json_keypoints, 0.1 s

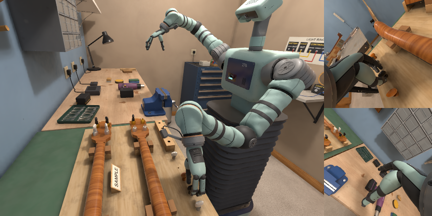R 465 -314 358, 0 0 -100, 100 0 0, 81, tips 13 -10 103, 18 89 104, 3 90 105. L 513 398 41, 0 0 -100, 0 -100 0, 22, tips 13 -22 104, 20 -57 105, 6 -57 105. Base. Camera 697 663 423, -26 -87 -42, -96 27 6
{"right": {"points": [464.8, -313.9, 477.6, 414.3, -313.7, 357.7, 514.9, -313.7, 357.4], "thumb": [12.6, -10.3, 103.3], "index": [17.8, 89.0, 104.3], "middle": [3.4, 89.6, 105.3]}, "left": {"points": [513.8, 398.4, 161.3, 513.3, 377.5, 41.3, 513.2, 419.3, 41.3], "thumb": [12.9, -22.2, 104.3], "index": [20.0, -56.5, 105.4], "middle": [5.6, -56.6, 105.1]}, "base": [0.0, 0.0, 0.000]}

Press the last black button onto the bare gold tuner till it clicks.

{"right": {"points": [465.0, -314.1, 477.7, 414.4, -313.9, 357.8, 515.0, -313.8, 357.6]}, "left": {"points": [513.9, 398.4, 161.8, 513.5, 378.2, 41.8, 513.4, 418.7, 41.8], "thumb": [12.9, -23.2, 104.3], "index": [20.0, -55.0, 105.4], "middle": [5.6, -55.2, 105.1]}, "base": [0.0, 0.1, 0.000]}
